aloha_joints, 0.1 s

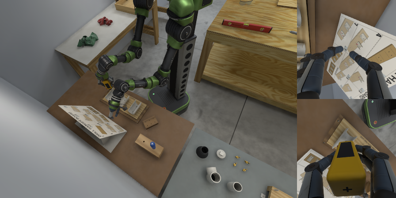R joints -31 32 92 -28 -94 -141, 607 39 1025, 0 2 -100, -96 29 1, 35, tips 0 -26 144, 12 26 146, -12 27 146. L joints 5 18 108 -24 -68 -144, 669 324 1031, 42 7 -91, 69 63 36, 52, tips 0 16 146, 12 -16 147, -12 -90 139. Torso joints 642. Base. Camera 565 839 1907, -16 -49 -86, -87 49 -11
[0.095, 0.306, 1.894, -0.426, -1.183, -2.514, 0.41, 0.000, 0.016, 0.146, 0.012, -0.016, 0.147, -0.012, -0.090, 0.139, -0.541, 0.559, 1.614, -0.486, -1.649, -2.466, 0.28, 0.000, -0.026, 0.144, 0.012, 0.026, 0.146, -0.012, 0.027, 0.146, 0.642, 0.000, 0.000, 0.000]

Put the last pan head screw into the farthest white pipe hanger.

[0.095, 0.308, 1.891, -0.427, -1.183, -2.514, 0.41, 0.000, 0.015, 0.146, 0.012, -0.016, 0.147, -0.012, -0.090, 0.139, -0.542, 0.550, 1.605, -0.487, -1.637, -2.459, 0.16, 0.000, 0.006, 0.131, 0.012, -0.002, 0.135, -0.012, -0.001, 0.136, 0.642, 0.000, 0.000, 0.000]
